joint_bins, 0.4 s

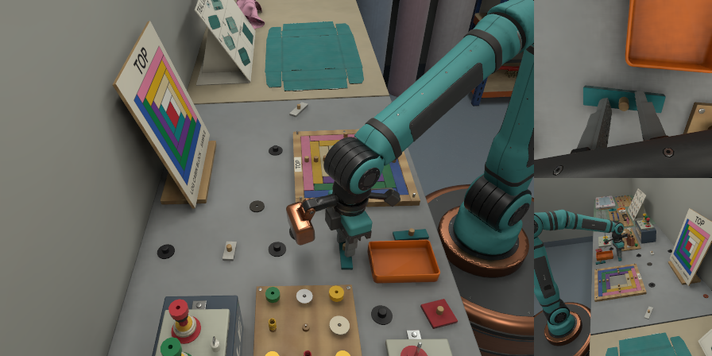R joints -33 0 115 0 65 14, 534 303 23, 0 0 -100, -32 95 0, 30. Camera 638 907 767, 7 -74 -67, -100 -3 -6

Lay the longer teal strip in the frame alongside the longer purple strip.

128 128 128 128 128 128 1
